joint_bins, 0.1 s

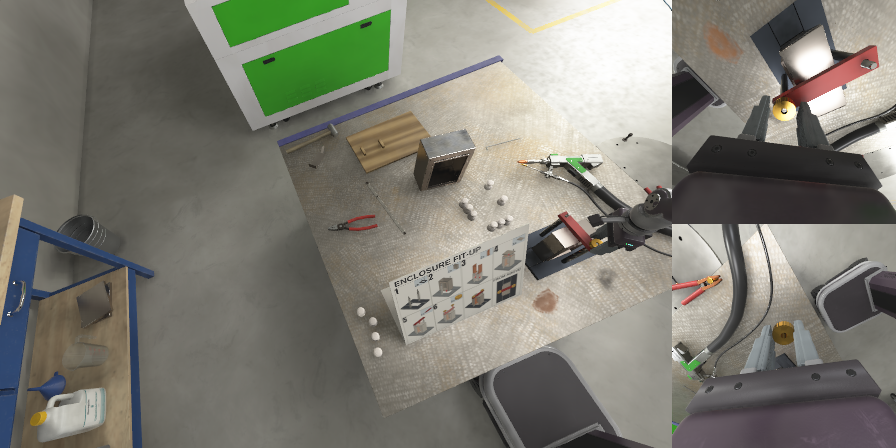R joints 40 33 37 94 0 16 -107, 336 -417 217, 0 0 -100, -92 40 0, 29. L joints -37 71 10 58 0 42 -94, 474 -125 178, 0 0 -100, 76 -65 0, 39. Torso joints 814. Base. Camera 425 590 1014, 45 -5 -89, -36 -93 -13

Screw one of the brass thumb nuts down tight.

128 128 128 128 128 128 128 0 127 128 128 127 126 130 169 106 128 128 128 128
